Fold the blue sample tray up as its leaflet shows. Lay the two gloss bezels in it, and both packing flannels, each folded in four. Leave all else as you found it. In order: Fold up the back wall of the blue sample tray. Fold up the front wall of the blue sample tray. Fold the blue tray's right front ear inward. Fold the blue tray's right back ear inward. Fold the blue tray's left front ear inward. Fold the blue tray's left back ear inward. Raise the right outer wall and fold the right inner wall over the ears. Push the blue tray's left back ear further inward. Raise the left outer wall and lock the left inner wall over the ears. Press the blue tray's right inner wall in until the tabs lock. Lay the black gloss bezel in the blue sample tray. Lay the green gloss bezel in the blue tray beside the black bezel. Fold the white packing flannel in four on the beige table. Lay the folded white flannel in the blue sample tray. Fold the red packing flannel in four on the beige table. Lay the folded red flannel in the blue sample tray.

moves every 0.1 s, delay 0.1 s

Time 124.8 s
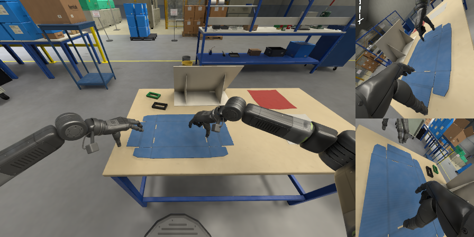C544 R525618348497600504417496555059t515496624i515597625m506544574r490540566l479539559e611569288 L443613332511598519426521436096t515512623i521394624m504394625r487393622l472396602e370579251 E500539

R484504512499482499500t500498500i500502500 L469501481502485497500
R484506512499482499500t500494499i500506499e476502518 L469502481503486497500
R484507512499482499500t500496499i500505499 L469503481503486497500
R485510511500482499500 L469504481503485496500
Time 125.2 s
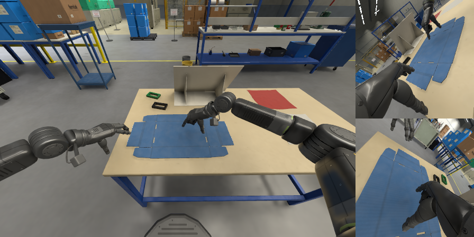C544 R518620352498600502406497534068t515491624i515603624m506544574r490540566l479539559e603571294 L431614325512596525441527423096t515512623i521394624m504394625r487393622l472396602e364565235 E500539

R487511510499482499500 L470503481503485496500
R490515508499482499500 L471504480503486496500
R492516506499483499500 L472505481502486496500
R495515503500486499500 L477505483502488497500
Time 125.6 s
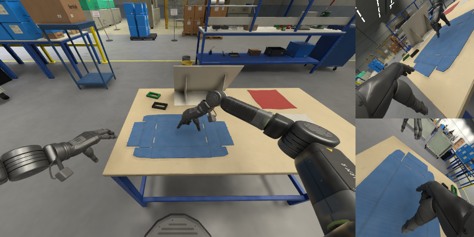C544 R513625356499600500401499510071t515488623i515604624m506544574r490540566l479539559e592574300 L419616318511595531459532415096t515512623i521394624m504394625r487393622l472396602e364547224 E500539

R497511501500489500500 L483504488501491498500
R500506500500494500500 L491502492501495499500
hold
hold
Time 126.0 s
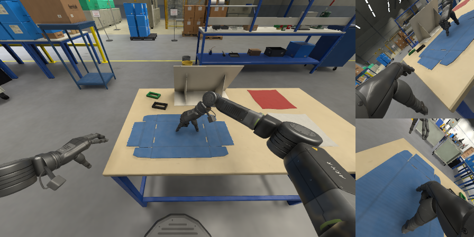C544 R512629357500600499400500497071t515488623i515604624m506544574r490540566l479539559e586576302 L413617314511594534469535412096t515512623i521394624m504394625r487393622l472396602e365545216 E500539

hold
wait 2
R501498499
R502498498
hold
